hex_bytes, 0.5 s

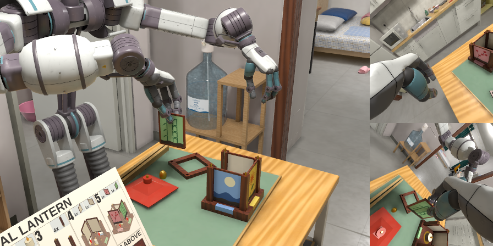R -45 495 1143, 32 94 -11, 45 -5 89, 0, tips 21 47 153, 34 66 155, 9 66 154. L 246 501 1327, -1 100 1, -80 -1 61, 26, tips 21 -35 153, 33 -81 155, 9 -81 154. Base. Camera 734, 0 41 91, 100 1 0

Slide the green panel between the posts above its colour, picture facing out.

7637F87FD8717E395AFFF800800800800800800800800800800800800800800800C79800800800800800800800800800800800800
